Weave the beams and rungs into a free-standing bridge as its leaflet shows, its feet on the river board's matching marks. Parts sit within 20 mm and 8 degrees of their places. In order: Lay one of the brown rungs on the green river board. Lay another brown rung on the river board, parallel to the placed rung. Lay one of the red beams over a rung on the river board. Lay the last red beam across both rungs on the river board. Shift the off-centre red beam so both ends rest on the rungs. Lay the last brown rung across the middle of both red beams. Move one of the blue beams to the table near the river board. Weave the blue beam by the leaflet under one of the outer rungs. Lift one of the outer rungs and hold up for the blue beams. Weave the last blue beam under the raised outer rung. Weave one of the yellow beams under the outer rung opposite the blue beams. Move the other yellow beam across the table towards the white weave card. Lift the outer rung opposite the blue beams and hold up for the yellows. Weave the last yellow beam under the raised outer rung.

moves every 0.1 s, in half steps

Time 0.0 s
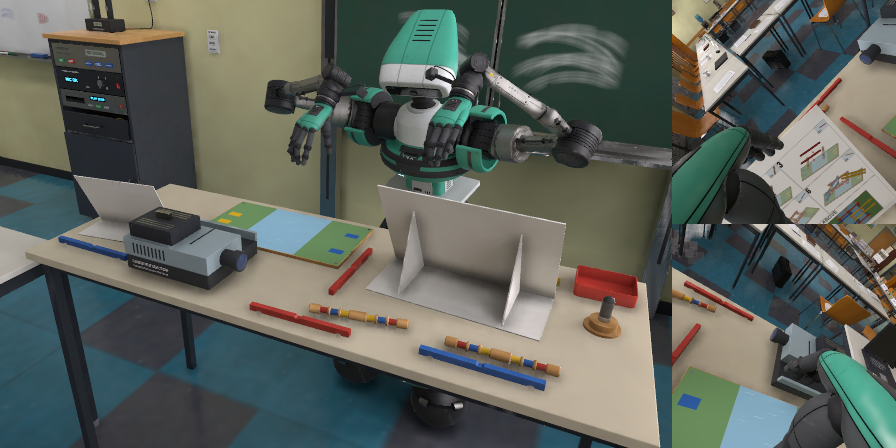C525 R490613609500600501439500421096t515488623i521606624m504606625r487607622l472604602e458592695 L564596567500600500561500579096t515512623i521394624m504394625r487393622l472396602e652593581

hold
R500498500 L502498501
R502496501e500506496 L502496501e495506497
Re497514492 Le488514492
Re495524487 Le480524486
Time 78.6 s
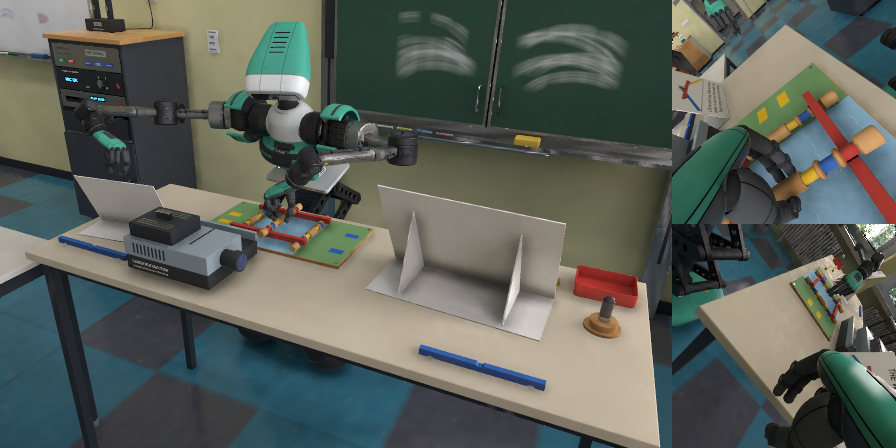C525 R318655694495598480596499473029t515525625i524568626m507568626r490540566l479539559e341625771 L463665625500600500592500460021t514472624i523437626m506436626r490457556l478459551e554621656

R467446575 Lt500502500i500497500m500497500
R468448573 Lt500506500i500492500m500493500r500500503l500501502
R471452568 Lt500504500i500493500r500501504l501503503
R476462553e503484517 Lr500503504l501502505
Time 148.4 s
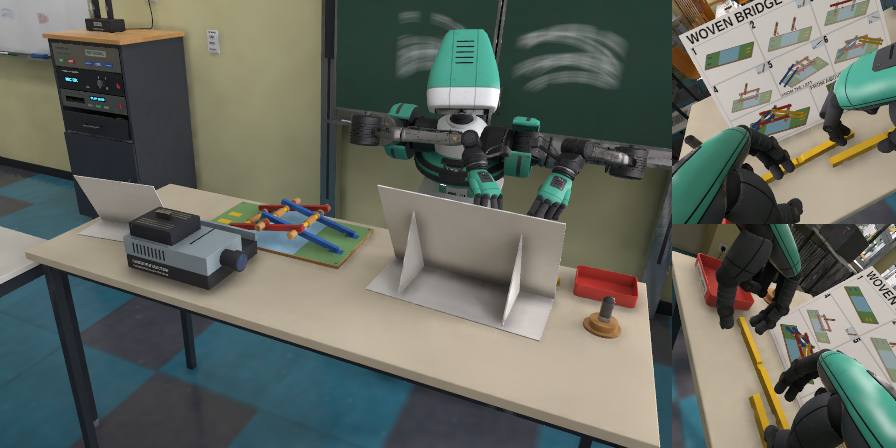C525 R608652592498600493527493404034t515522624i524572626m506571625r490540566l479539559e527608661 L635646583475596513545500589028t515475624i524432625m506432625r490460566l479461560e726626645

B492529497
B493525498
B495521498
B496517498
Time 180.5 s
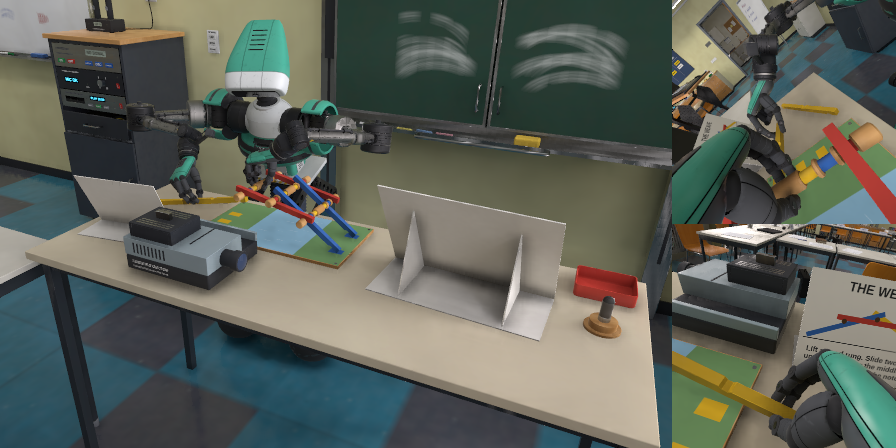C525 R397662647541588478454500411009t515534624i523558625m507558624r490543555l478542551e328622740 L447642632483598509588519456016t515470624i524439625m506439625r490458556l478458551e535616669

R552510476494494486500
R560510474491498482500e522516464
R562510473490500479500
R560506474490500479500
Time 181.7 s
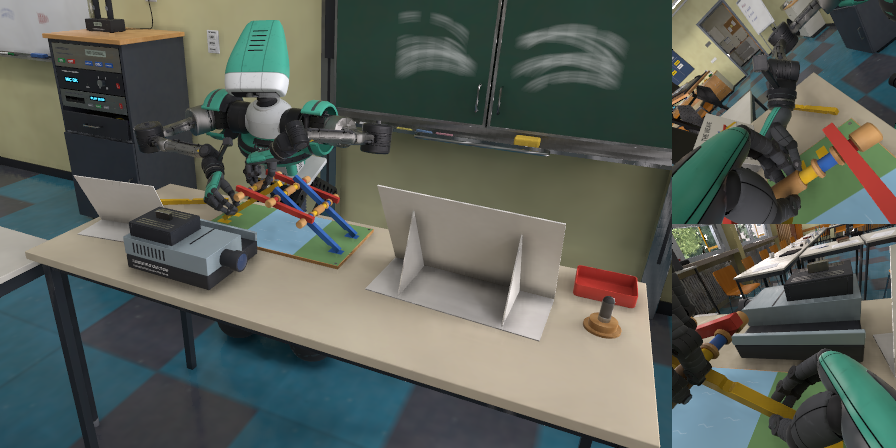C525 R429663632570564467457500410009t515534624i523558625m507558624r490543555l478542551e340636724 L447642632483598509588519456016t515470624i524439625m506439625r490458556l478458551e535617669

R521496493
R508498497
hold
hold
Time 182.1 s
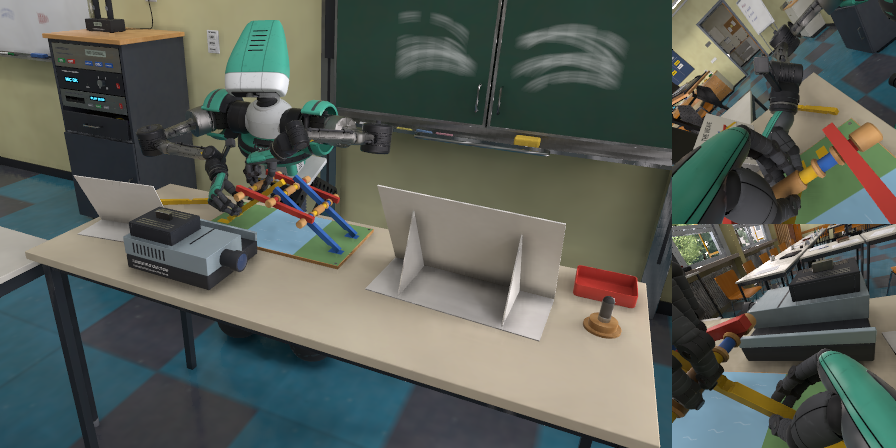C525 R432663631571561465456501410009t515534624i523558625m507558624r490543555l478542551e342638723 L447642632483598509588519456016t515470624i524439625m506439625r490458556l478458551e535617669

R502498501501500503500
R503496499502498505500
R505496498501498507500
R506500496501500507500 Lt501481494i499510497r500499500
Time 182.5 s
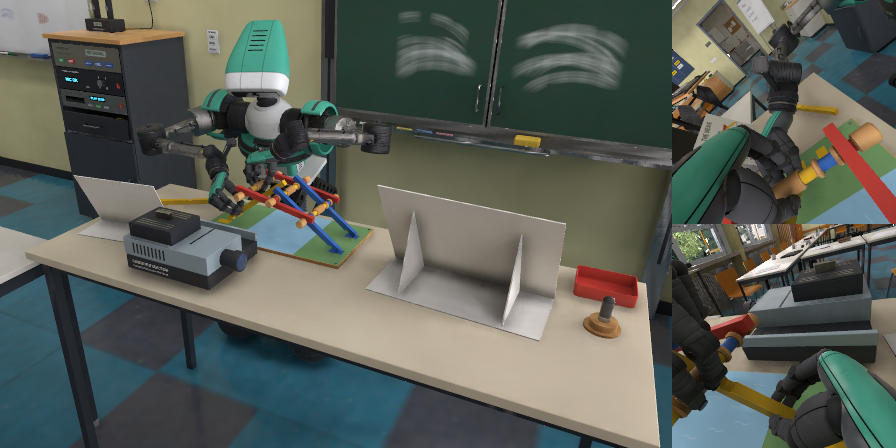C525 R432663631570563466457500410009t515534624i523558625m507558624r490543555l478542551e342636722 L447642632483598509588519456016t515470624i524439625m506439625r490458556l478458551e535617669

R508506497
R508508497
hold
hold
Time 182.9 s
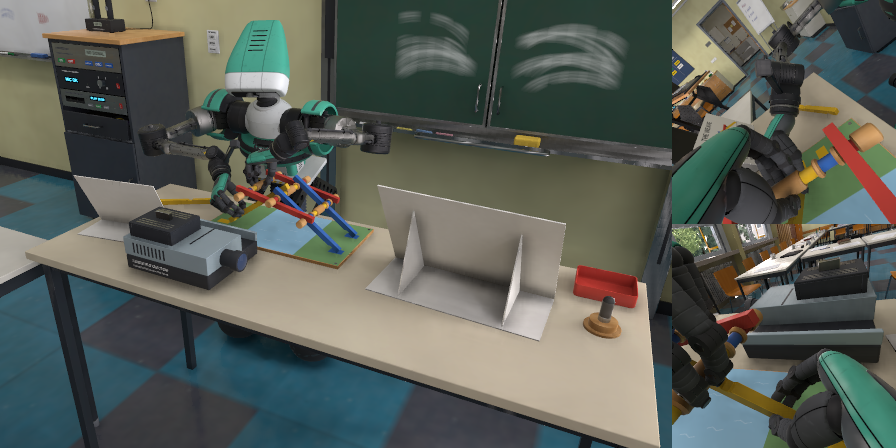C525 R434664630568565466456499410009t515534624i523558625m507558624r490543555l478542551e344637720 L447642632483598509588519456016t515470624i524439625m506439625r490457556l478458551e535617669

hold
Rt502514496i499493498m499494498
Rt501505498i500498499m500498499
Rt500499500i500501500m500501500
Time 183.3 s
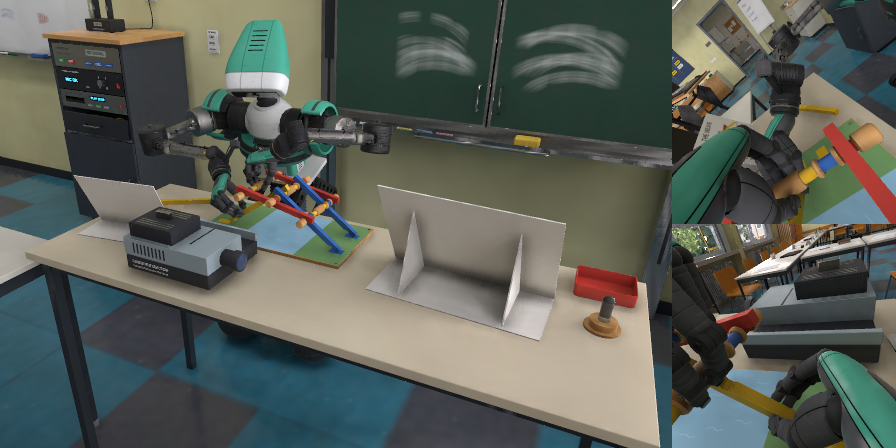C525 R434664630568565466456499410010t515533624i523559625m506558625r490543555l478542551e344637720 L447642632483598509588519456016t515470624i524439625m506439625r490457556l478458551e535617669

hold
Rt500499500i500502500m500502500
Rt500498500i500502500m500502500
Rt500494500i500506500m500506500r500499501l500499501
Rt500494500i500507500m500507500r500499502
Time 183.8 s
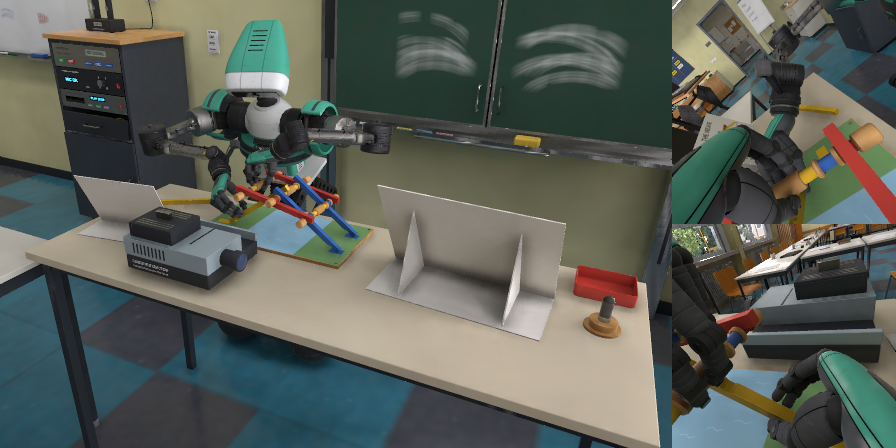C525 R434664630568565466456499410018t515530624i523562625m507562625r490543556l478542551e344637721 L447642632483598509588519456016t515470624i524439625m506439625r490457556l478458551e535617669

Rr500499505l501498505
Ri500503500r500499504l500499503
R499498502r500499506l501499505
R490484506r500499505l501499504e491482505
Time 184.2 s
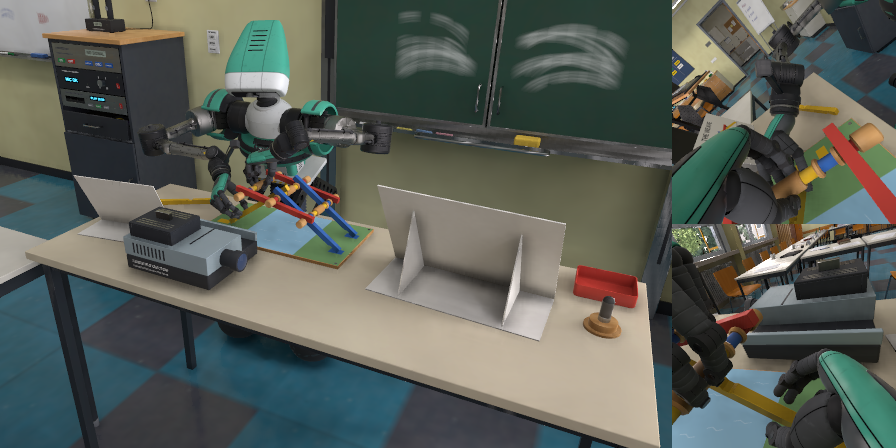C525 R434664630568565466456499410027t515526624i523568625m507568625r490541561l478540556e344637721 L447642632483598509588520456016t515470624i524439625m506439625r490457556l478458551e535617669

R479466512502498501500r500499505l501499504
R456456525502494505500r500500502l500500502
R439460537505490512500r500500501
R424476550506484519500
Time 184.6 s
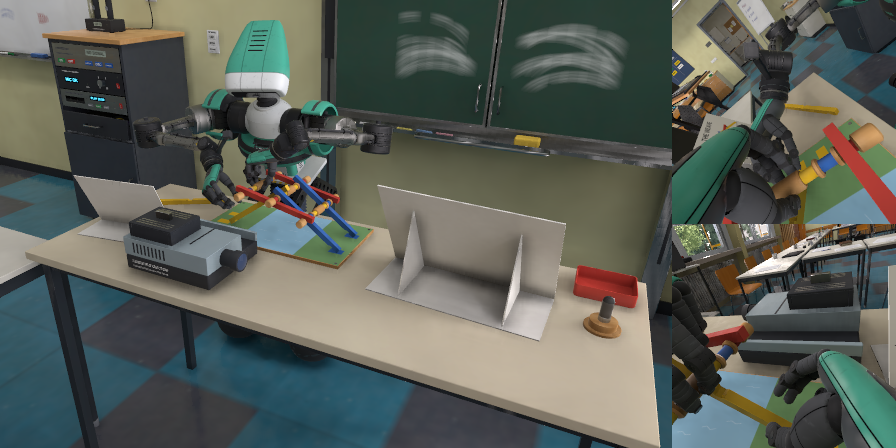C525 R426658634567568470459499409027t515525624i523568625m507568625r490540566l479539559e337630726 L447642632482598509588520456016t515470624i524439625m506439625r490457556l478458551e535617669

R416492557509480522500e448456568
R412504561511478528500
R412506561510476529500
R412508561508476529500
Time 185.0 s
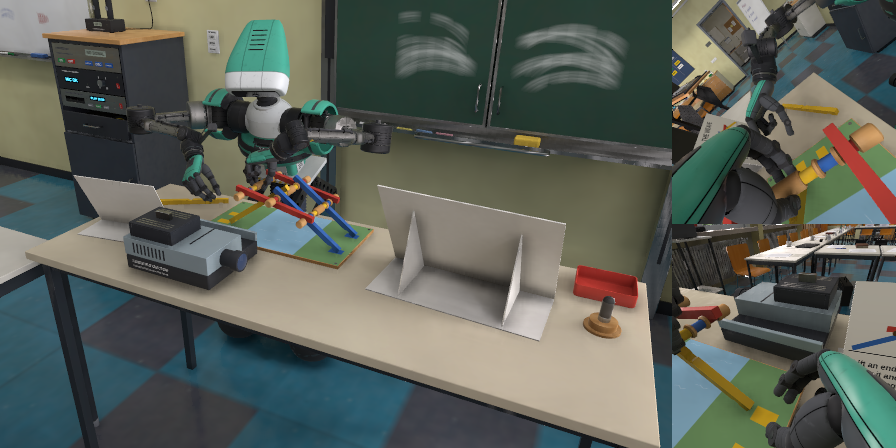C525 R408658646557580483472499404027t515525624i523568625m507568625r490540566l479539560e328623740 L447642632482598509588520456016t515470624i524439625m506439625r490457556l478458551e535616669

R412508561508476529500
R412506561507476530500e473482573
R414506562506476529500
R414508562504476529500
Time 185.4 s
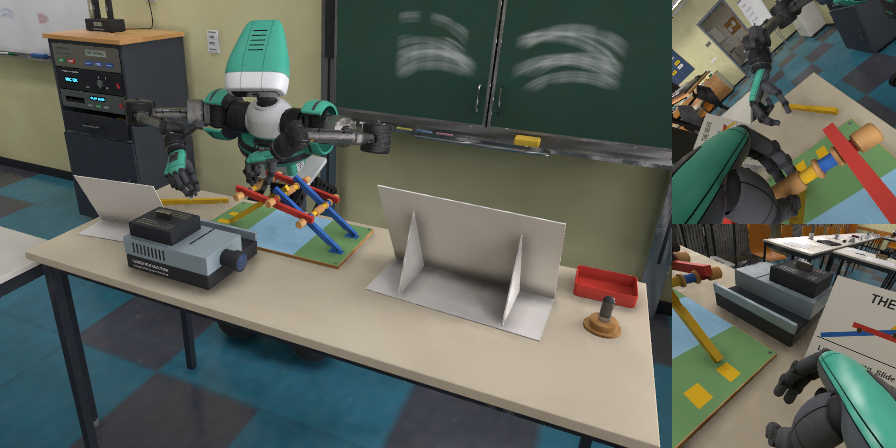C525 R390659659543590494488499401027t515525624i523568625m507568625r490540566l479539560e322620755 L447642632482598509588520456016t515470624i524439625m506439625r490457556l478458551e535617669

R413510564503476530500
R414508562503476530500
R418506558502478528500
R434506548500482522500
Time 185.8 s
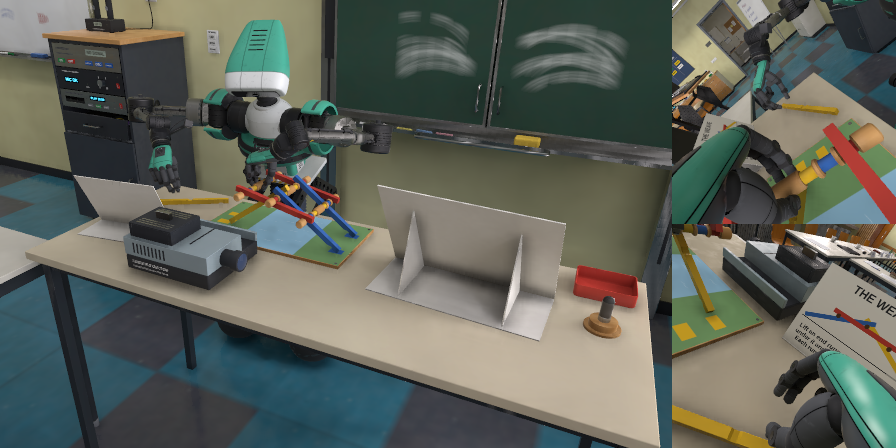C525 R373661671525597500504499400027t515525624i523568625m507568625r490540566l479539560e319622770 L447642632482598509588520456016t515470624i524439625m506439625r490457556l478458551e535617669

R454506535501486516500
R476502517
R492500507
hold
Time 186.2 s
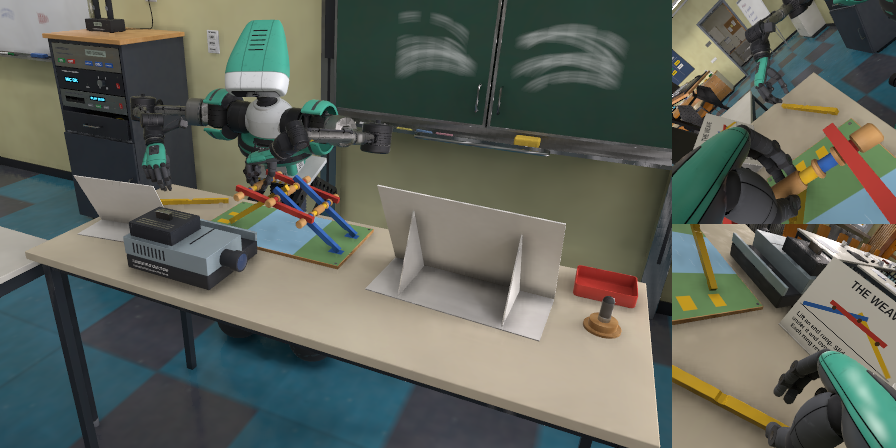C525 R366662676518598502510500401027t515525624i523568625m507568625r490540566l479539560e319622776 L447642632483598509588520457016t515470624i524439625m506439625r490457556l478458551e535617669

R500500500499500502500
hold
hold
hold
R502518501
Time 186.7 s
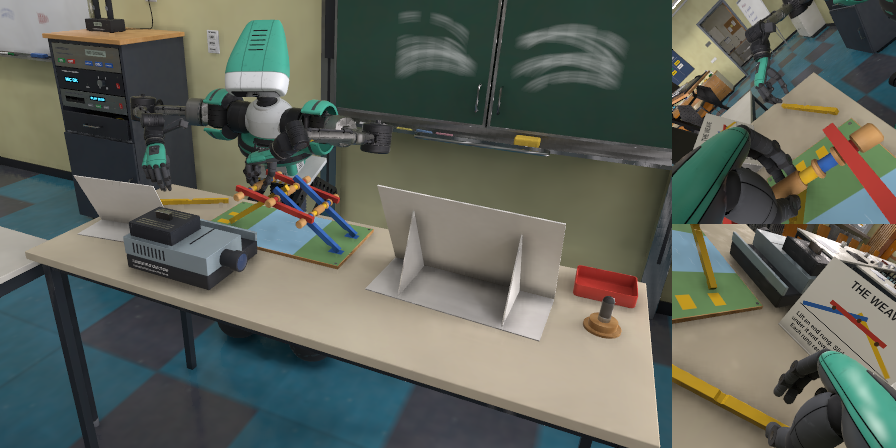C525 R366662676517598501510500401027t515525624i523568625m507568625r490540566l479539560e319622776 L447642632483598509588519456016t515470624i524439625m506439625r490457556l478458551e535617669

R501538498500498500500
R501554498e500506500 Lt502481494
R499556497
R500546500
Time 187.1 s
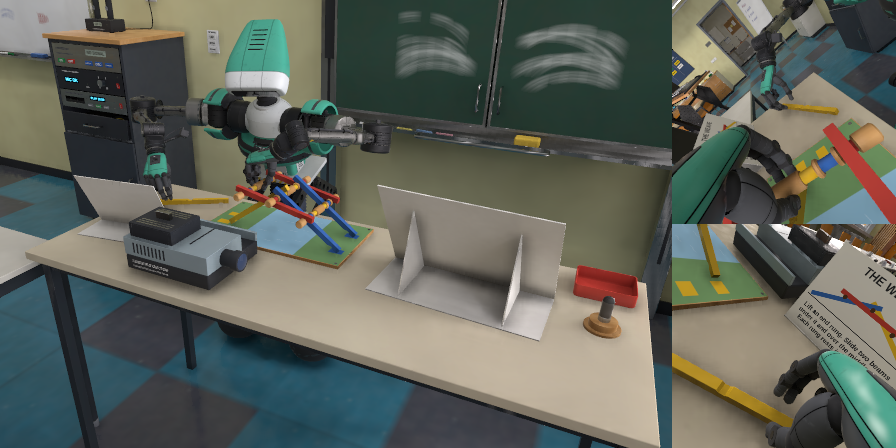C525 R366671675517598502511500401027t515525624i523568625m507568625r490540566l479539560e319624776 L447641632483598509588519456016t515470624i524439625m506439625r490457556l478458551e535616669

R501536503
R500518500500500500500
Rm500501501
hold
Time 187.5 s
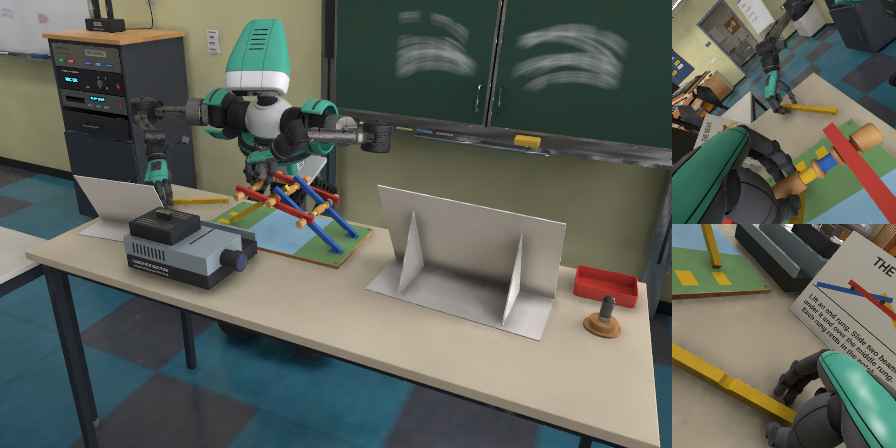C525 R366675675517598502511500401027t515525624i523568625m507567624r490540566l479539560e319625776 L447642632482598509588520456016t515470624i524439625m506439625r490457556l478458551e535616669

hold
R499502502m500502502
R499500502m500503502
R499498502
Rm499503502
hold
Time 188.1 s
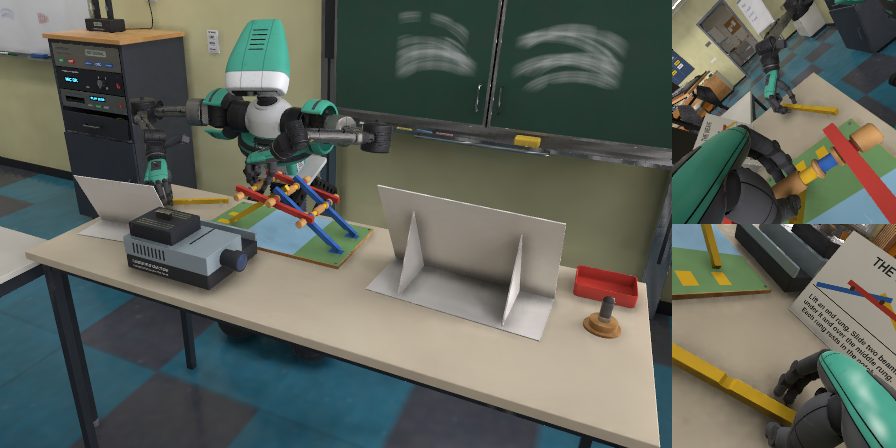C525 R366675675517598502511500401028t515525624i523568625m506567625r490540566l479539560e319625776 L447642632483598509588519456016t515470624i524439625m506439625r490457556l478458551e535616669

Rm500503501
R500502500
Rt500505500i500495500m500495500
Rm500495500
Ri500495500m500495500
Rt500504500i500495500m500495500
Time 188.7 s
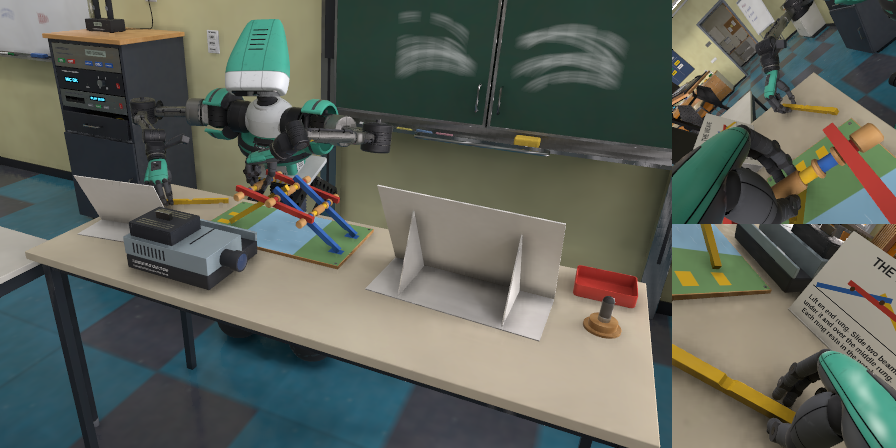C525 R366675675517598502511500401018t515530624i523563625m506563625r490540566l479539560e319625776 L447642632483598509588520456016t515470624i524439625m506439625r490457556l478458551e535616669

Ri500495500m500495500
Rt500504500i500495500m500495500
Rt500504500i500495500m500495500
Rt500503499i500498499m500499499
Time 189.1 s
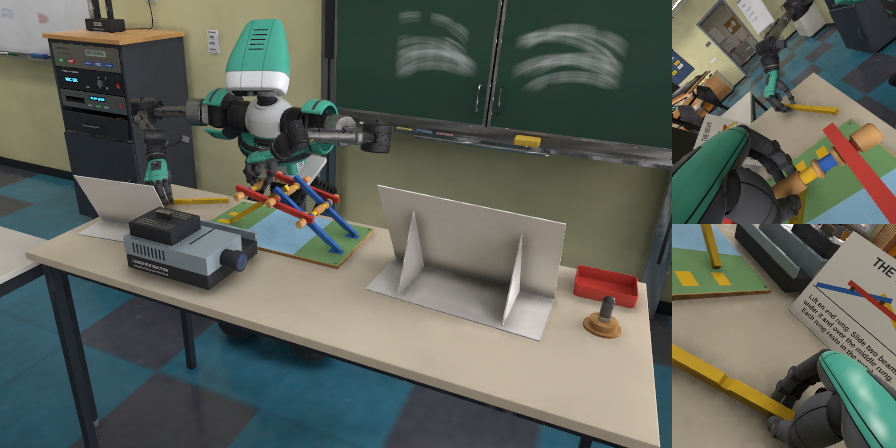C525 R366675675517598502511500401011t515532625i524558626m506558625r490540566l479539560e319625776 L447642632483598509588520456016t515470624i524439625m506439625r490457556l478458551e535616669

Rt501511497i499496498m500497498r500500498l500500498
Rt502518493i498493496m499493496r500500497
R499488502t502520493i498491497m499492497r500500497l501500497
R502466501i499490496m499491496r500500497
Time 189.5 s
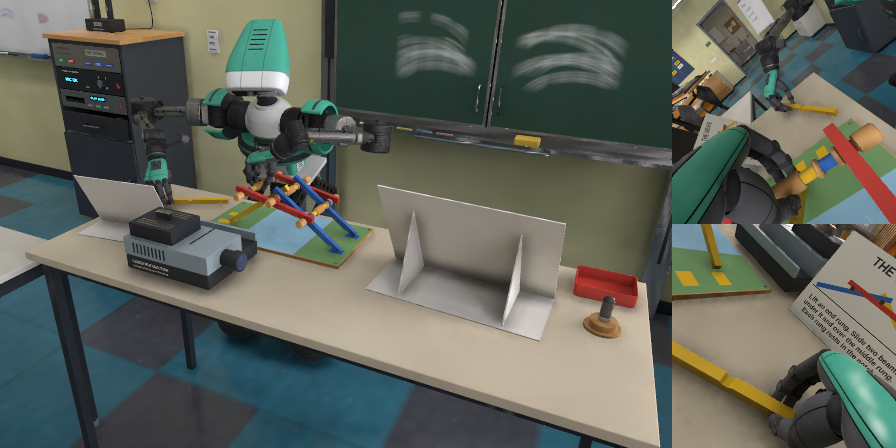C525 R366674675517598502511500401009t515534624i523559625m506558625r490540563l479539557e319625776 L447642632483598509588519456016t515470624i524439625m506439625r490457556l478458551e535616669

R516450495499506497500t502518494r500500497l501501498
R543452485500518491500t501515495i499491497m500493497r500500497l501501498
R566464475500528487500t501512496i498493498m500494498r500500497l500500498
R579480470501534485500l500500498e505484436 Lt503481494i498510496
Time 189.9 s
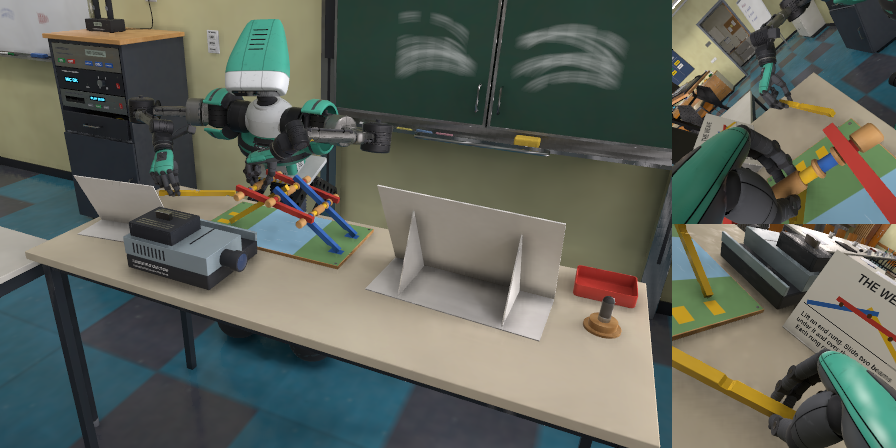C525 R376666672523597499498500400009t515534624i524558625m506558625r490540559l479540554e319623771 L447642632483598509588519456016t515470624i524439625m506439625r490457556l478458551e535616669

R585490468499536484500t501515495i498492497m500493497r500501497l500500498e509484428
R585492468497538483500t502517494i499491497l500501498
R587490469495538482500t502519493i498490496m500492496
R586492471495536484500r499501499l500501499
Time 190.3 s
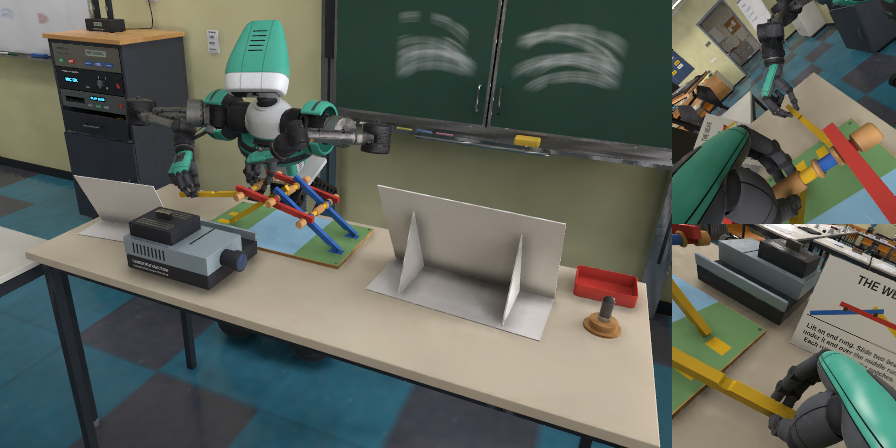C525 R393664665533594490472500404009t515534624i523558625m506558625r490541557l479541552e322620756 L447642632483598509588519456016t515470624i524439625m506439625r490457556l478458551e535617669

R575494475495532487500l500501499
R557494479496524489500r499501499
R533496487497516492500e518494464
R515498496
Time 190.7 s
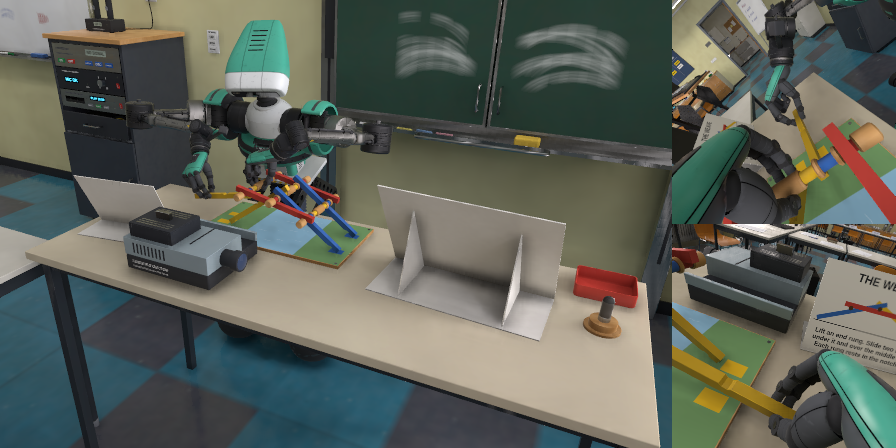C525 R403663661537592483458500409009t515534624i523558625m506558624r490542556l478542551e326620743 L447642632483598509588519456016t515470624i524439625m506439625r490457556l478458551e535617669

Rt501513496i500493498m499495498r500501500
hold
hold
R512500493496500496500t501513496
